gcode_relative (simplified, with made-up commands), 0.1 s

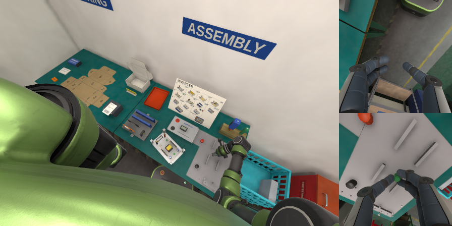R 386 -237 74, 0 -1 -100, 54 -84 1, 3, tips 0 -10 146, 12 11 147, -12 9 147. L 125 635 150, 0 0 -100, -97 -23 0, 29, tips 0 24 145, 12 -22 146, -12 -22 146. Base. Camera 93 26 1015, 45 17 -87, 36 -93 0

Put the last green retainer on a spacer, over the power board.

T1 G91 G1 X-4.4 Y23.6 Z5.2 A-0.1 B0.0 C1.6 S0.0
T2 G91 G1 X0.0 Y0.0 Z0.0 A0.0 B0.0 C0.0 S29.6
